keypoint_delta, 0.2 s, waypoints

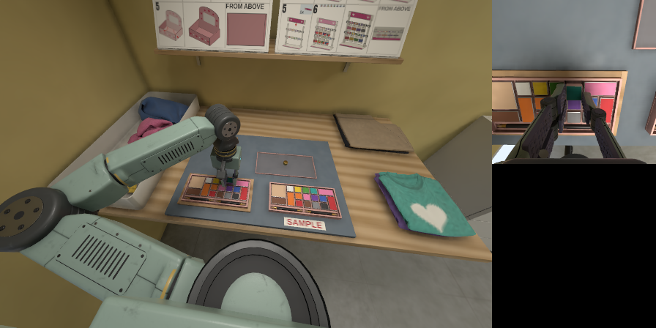R -59 486 339, 0 100 0, 99 0 -12, 23. Base. Camera 1343, 0 76 65, 100 0 0

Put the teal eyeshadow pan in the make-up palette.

R500501500522500497477500502 B500500500
